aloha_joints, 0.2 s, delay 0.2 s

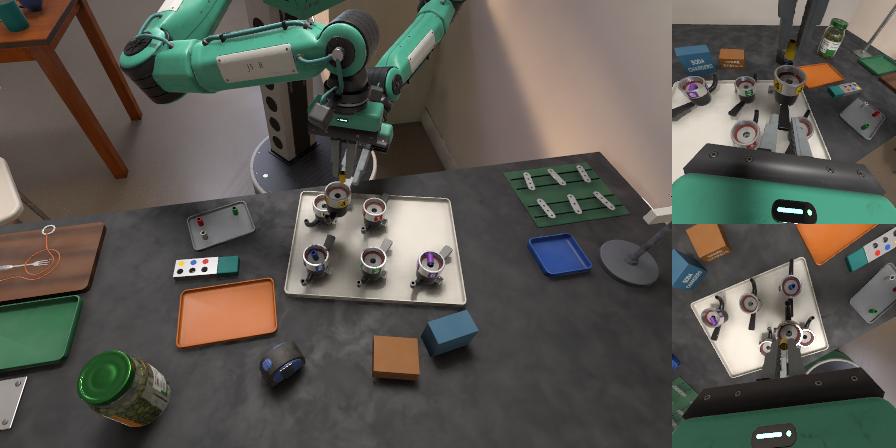R joints 61 63 -47 95 69 -106 -96, 598 -496 205, 8 -13 -99, -88 -47 -1, 11. L joints 69 -20 -90 59 -131 27 24, 566 -436 120, 31 -81 -50, -93 -36 0, 17. Torso joints 583. Camera 902 -853 655, -41 46 -79, 74 67 0
[1.204, -0.350, -1.577, 1.028, -2.282, 0.476, 0.411, 0.16, 1.060, 1.096, -0.819, 1.652, 1.200, -1.849, -1.673, 0.10, 0.583]

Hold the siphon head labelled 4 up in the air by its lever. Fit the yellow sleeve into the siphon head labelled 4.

[1.201, -0.349, -1.576, 1.027, -2.290, 0.473, 0.414, 0.00, 1.031, 1.091, -0.828, 1.649, 1.186, -1.813, -1.668, 0.00, 0.583]
